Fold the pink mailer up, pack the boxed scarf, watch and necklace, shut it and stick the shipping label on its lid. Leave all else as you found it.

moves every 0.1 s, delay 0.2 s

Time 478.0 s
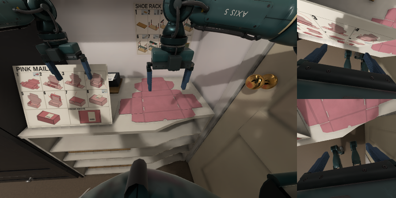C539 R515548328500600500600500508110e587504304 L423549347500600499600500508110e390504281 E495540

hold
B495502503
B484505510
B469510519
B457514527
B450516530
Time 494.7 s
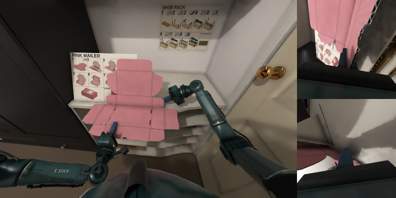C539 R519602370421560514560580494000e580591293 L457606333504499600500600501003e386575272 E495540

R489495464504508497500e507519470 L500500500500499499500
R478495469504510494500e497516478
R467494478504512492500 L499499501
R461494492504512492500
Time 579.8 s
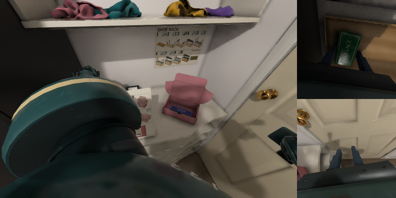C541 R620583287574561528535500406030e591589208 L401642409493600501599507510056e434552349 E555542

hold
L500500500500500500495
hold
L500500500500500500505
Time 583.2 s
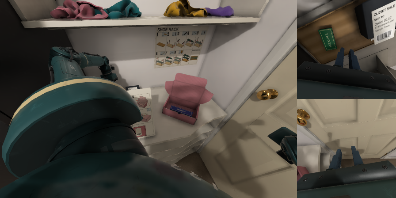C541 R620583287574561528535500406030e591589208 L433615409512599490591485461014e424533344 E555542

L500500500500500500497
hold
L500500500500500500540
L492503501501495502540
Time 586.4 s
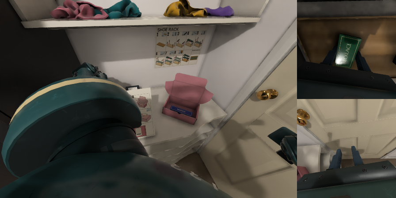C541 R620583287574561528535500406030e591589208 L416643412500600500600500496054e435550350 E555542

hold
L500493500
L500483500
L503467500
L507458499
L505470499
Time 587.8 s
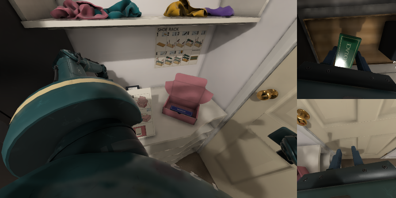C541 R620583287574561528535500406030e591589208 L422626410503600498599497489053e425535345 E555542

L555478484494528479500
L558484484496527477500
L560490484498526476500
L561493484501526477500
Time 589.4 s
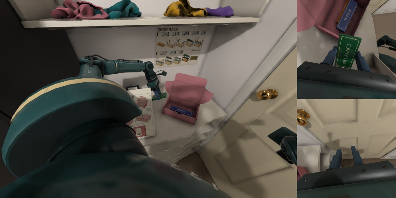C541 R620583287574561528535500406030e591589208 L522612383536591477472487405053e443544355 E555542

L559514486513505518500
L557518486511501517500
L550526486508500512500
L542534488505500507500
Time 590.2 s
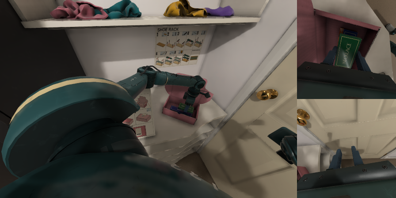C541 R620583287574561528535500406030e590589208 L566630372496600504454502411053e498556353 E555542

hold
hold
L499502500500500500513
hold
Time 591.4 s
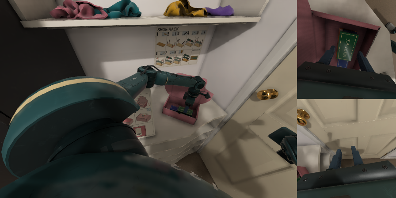C541 R620583287574561528535500406030e591589208 L566625371497600503450501413066e496553354 E555542

L519477446493522496474
L522482443493522496500
L523483442493521495500
L523483442494521495500
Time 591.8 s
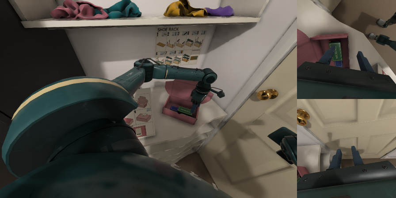C541 R620583287574561528535500406030e591589208 L572610352503600494427498432066e495548356 E555542

L521485446494520496500
L513491467496512498500e516497493
L504497489498504499500
hold
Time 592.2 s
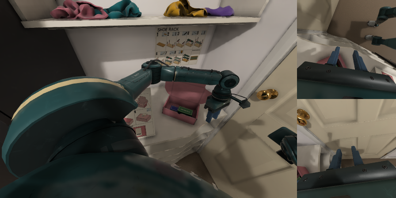C541 R620583287574561528535500406030e591589208 L581603327506598484409499458040e505548352 E555542

hold
hold
hold
R500498500 L500498501
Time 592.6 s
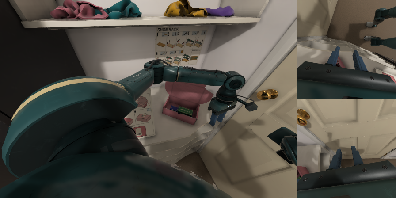C541 R620583287574561528535500406030e591589208 L582602324506598482408499461040e506548351 E555542

R500491500e500492500 L500492501e500492500
R500482500e500483500 L500483500e500483500
R500476500e500477501 L500476500e500477500
R500475500e501477502 L500474500e500476500
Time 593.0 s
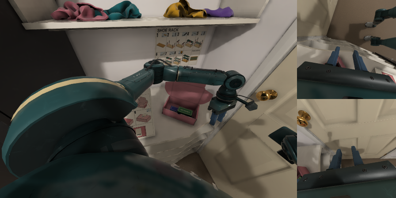C541 R620582287574561528535500406030e591590208 L582602325506598481408499461040e506549351 E555542

R500476500e501478502 L500476500e500478500
R500479500e500480500 L500480500e500480500
R500483500e499481498 L500484500e500482500
R500491500e499486497 L500491500e500486499
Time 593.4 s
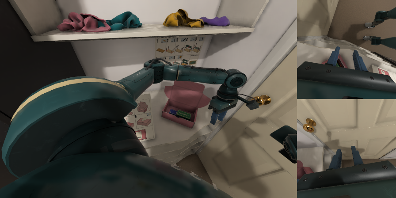C541 R620581287574561528536500407030e591589209 L582600325506598482408499461040e506548352 E555542

hold
hold
hold
hold
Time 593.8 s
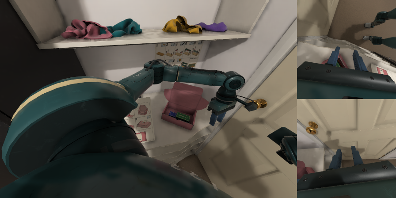C541 R620583287574561528535500406030e591588208 L582602325506598482408499461040e506547351 E555542

hold
B500499502
B500497508
B501494516
B502490523
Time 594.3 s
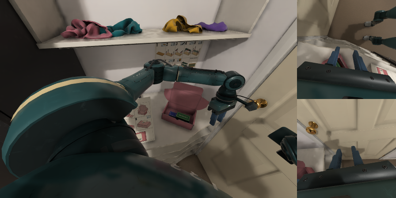C541 R620583287574561528535500406030e591588208 L582602325506598482408499461040e506547351 E555542

B502487531
B502484538
B503482545
B504479552
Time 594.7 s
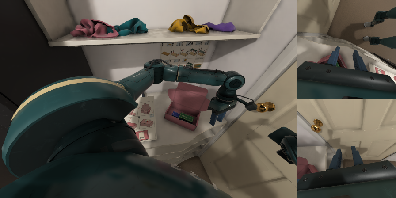C541 R620583287574561528535500406030e591588208 L582602325506598482408499461040e506547351 E555542

B504477558
B504474563
B505472567
B506471572
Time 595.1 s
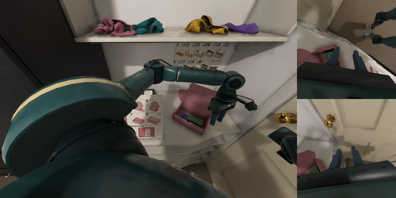C541 R620583287574561528535500406030e591588208 L582602325506598482408499461040e506547351 E555542

B506470575
B506468579
B506467581
B506467581
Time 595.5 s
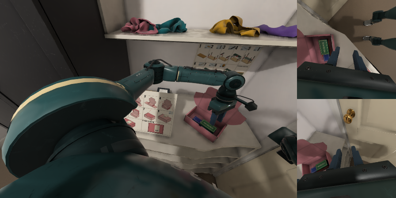C541 R620583287574561528535500406030e591588208 L582602325506598482408499461040e506547351 E555542

B507467582
B507467583
B507467582
B506468580
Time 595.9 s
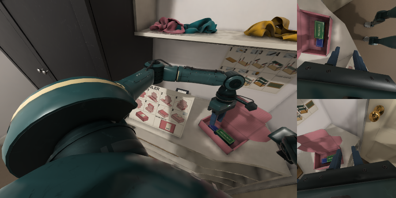C541 R620583287574561528535500406030e591588208 L582602325506598482408499461040e506547352 E555542

B506469578
B506470574
B505471570
B505473566
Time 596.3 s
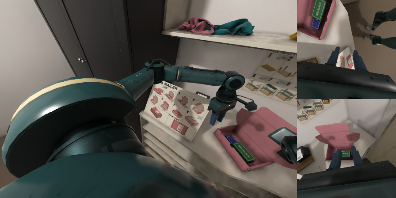C541 R620583287574561528535500406030e591588209 L582602325506598482408499461040e506547352 E555542

B504476561
L500500500 B504478556
B503480549
B503482542
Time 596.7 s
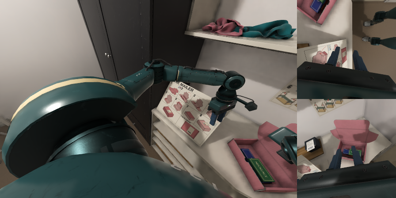C541 R620583287574561528535500406030e591588209 L582602325506598482408499461040e506547352 E555542

B502485536
B502488529
B501492521
B501495513
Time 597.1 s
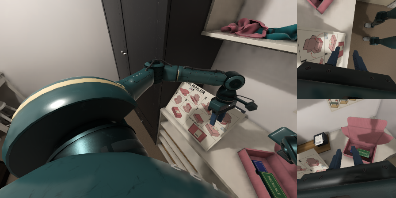C541 R620583287574561528535500406030e591588209 L582602325506598482408499461040e506547352 E555542

B500498506
hold
hold
hold
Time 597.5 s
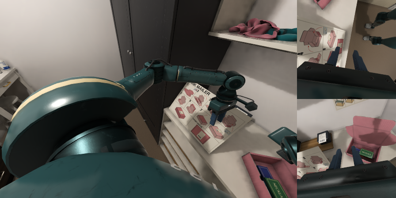C541 R620583287574561528535500406030e591588208 L582602325506598482408499461040e506547351 E555542

hold
E494500
E473499
E442498
E409496
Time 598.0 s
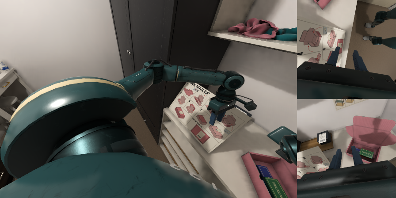C541 R619583289574561529537500407030e591588210 L581602326507598482408499460040e504547352 E554542

E381496
E364495
E361495
E370495
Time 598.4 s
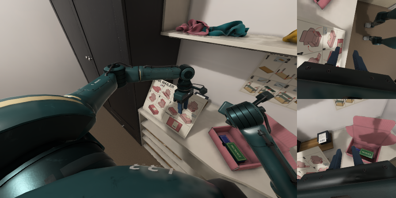C540 R589583330557561555570500428030e593589247 L539602350513598486431499428040e458548344 E532541

E394496
E428498
hold
hold
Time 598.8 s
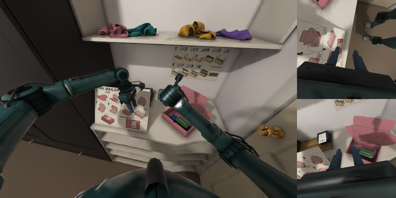C539 R525583362520561577597500475030e572589292 L473602353519598494478499402040e406548306 E501540

hold
hold
hold
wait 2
Re494506495
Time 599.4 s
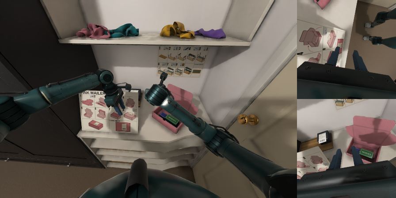C539 R514583364513561578599500483030e567589299 L462603350519598496487499401040e400548298 E495540

Re483516487
Re474522481
Re469522478
R500499500e467519476
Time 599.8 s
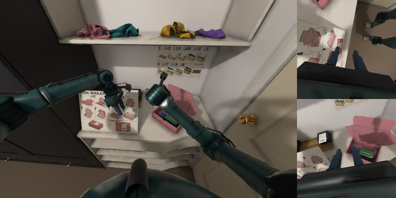C539 R514583364513561578599500483030e563592296 L462603350519598496487499401040e400548298 E495540

Re465516475
Re463513475
Re467509478
hold
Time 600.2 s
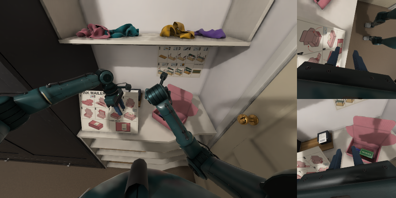C539 R514583364513562578599500483030e549601286 L462603350519598496487499401040e400548298 E495540

R500500500
hold
hold
hold
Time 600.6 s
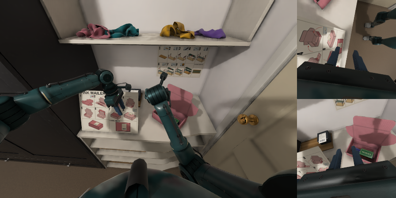C539 R514583364513561578599500483030e540603281 L462603350519598496487499401040e400548298 E495540

R517518499493506503500
R535536499486512507500
R541542499484514509500
R541542498484514509500
R540542498484514507500
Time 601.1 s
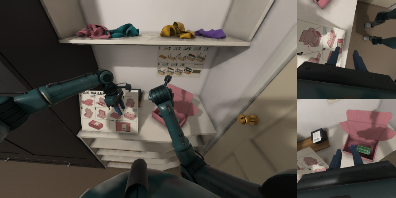C539 R521591364516570570597503475030e541604279 L462603350519598496487499401040e400548298 E495540

R540543498485514506500
R539544498488514505500
R538544499490514504500
R536545499491514503500
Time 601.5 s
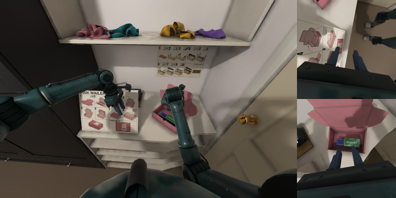C539 R539610363520586547588505454030e544605278 L462603350519598496487499401040e400548298 E495540

R533546499492513502500
R527540499494510502500
R520530499496506501500
R511517499
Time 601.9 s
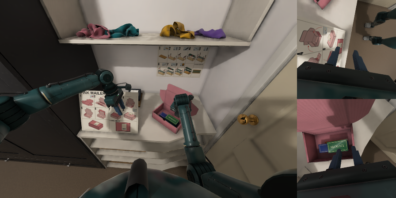C539 R554630362523593530577501436030e548607276 L462603350519598496487499401040e400548298 E495540

hold
hold
hold
hold
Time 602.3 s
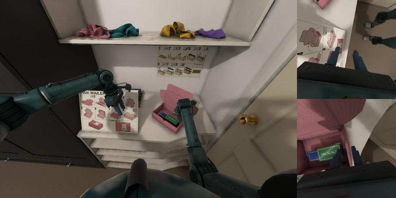C539 R560639362524594525573500432030e550607276 L462603350519598496487499401040e400548298 E495540

hold
hold
R500499500
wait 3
R500517498
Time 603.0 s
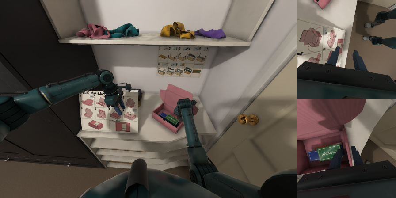C539 R560638362524594525573500432030e550607276 L462603350519598496487499401040e400548298 E495540

R500532497
R500530498500500501500
R500518499500500501470
R500508500
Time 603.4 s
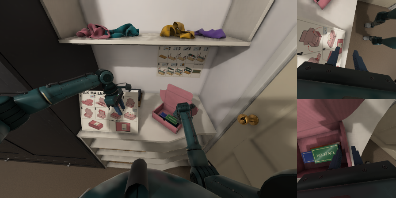C539 R560647361524594525573500432030e550608274 L462603350519598496487499401040e400548298 E495540

hold
hold
hold
hold
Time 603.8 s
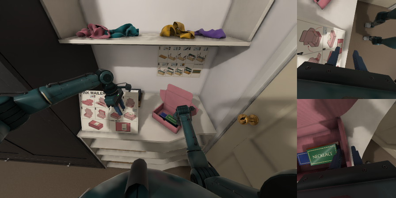C539 R560650361523594525573500432024e550608273 L462603350519598496487499401040e400548298 E495540

hold
hold
R501500499
R502500498500495500500
R504500496500489500500
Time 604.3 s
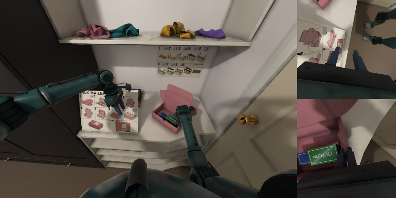C539 R560650361523594525573500432009e550608273 L462603350519598496487499401040e400548298 E495540

R505500495500485500500
R504500495500482500500
R504500495500481500500
R503500495500480499500
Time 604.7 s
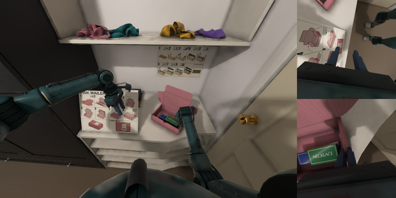C539 R561650359519594528582500443009e553610270 L462603350519598496487499401040e400548298 E495540

R502500496500479499500
R501500497500478500500
R499500498500479500500
R497500498500480499500
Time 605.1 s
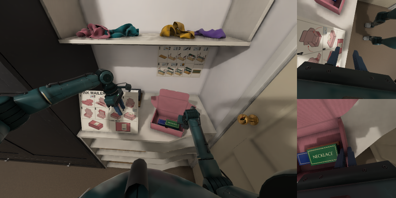C539 R563650357510594533596500471009e560611266 L462603350519598496487499401040e400548298 E495540

R496500499500481499500
R495500499500482500500
R495500499500484500500
R495500499501487499500
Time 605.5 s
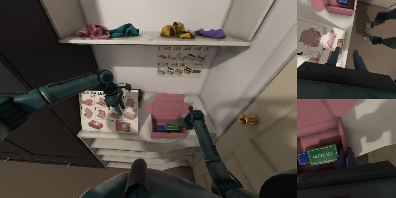C539 R561650357499594534600500502009e567611264 L462603350519598496487499401040e400548298 E495540

R496500499500492500500
hold
hold
hold
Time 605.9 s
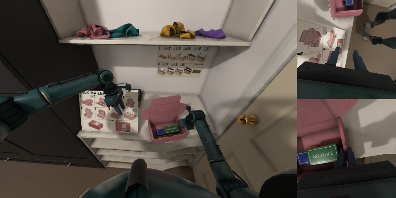C539 R559650356493594533598500521009e570610264 L462603350519598496487499401040e400548298 E495540

R500500500501500500521
R500496499501498500500
R500477498502490502500
R500457497505480503500
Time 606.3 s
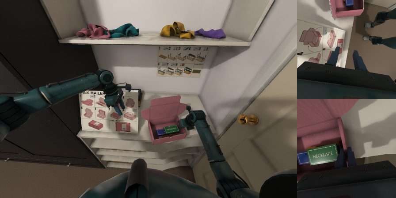C539 R559650356492594534598500522013e571611264 L462603350519598496487499401040e400548298 E495540

R500448499508470504500
R499449502509464504510 L502500501500499499500
R499450506508462504500 L512501508501495494500
R500450509507461504500 L522501514501491489500
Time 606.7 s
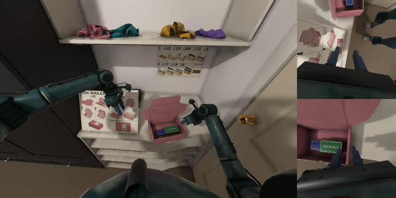C539 R559632356475590536584501554034e578608265 L462603350519598496487499401040e400548298 E495540

R505456517505461504500 L526501517501488487500
R510463524503462505500 L527501517502488487500
R512480526501469505500 L521502514502491489500
R513496524501476504500 L516503510501493491500
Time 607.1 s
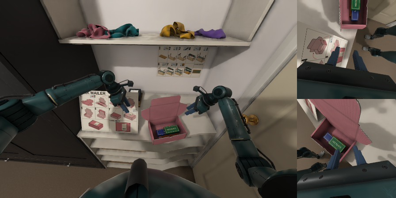C539 R561612361452585522540499592040e589598278 L472603356535594502501501400040e403551299 E495540

R514504522501479503500 L514503508501493492500
R513506520501481502500 L514504507501494493500
R510510516500487501500 L512507506501495494500
R508513513500492501500 L510510505501496495500
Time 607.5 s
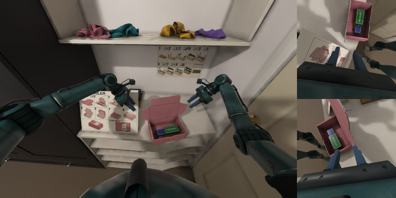C539 R566609372441581503504499600040e590582295 L479604361546588508513502401040e405556299 E495540

R507515512501494501500 L510511504501496496500
R507514510501495500500 L509510503500497496500
R505508505 L505506501500498498500
hold
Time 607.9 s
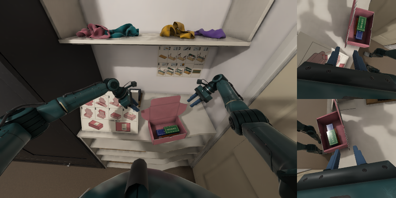C539 R570614377439579495490499599040e586568306 L484609363552585512519502402040e407560299 E495540

R501501500500500500500
hold
hold
R493508500 L507510503500499499500
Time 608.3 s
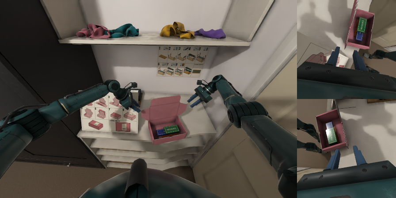C539 R571615378439579494488498599040e584562310 L485609363553584512520502402040e407561299 E495540

R487516500 L515520504e514507505
R485519500499501500500 L518524504499498500500e518507507
R487517500 L516521504
R492510499 L509513502499499500500
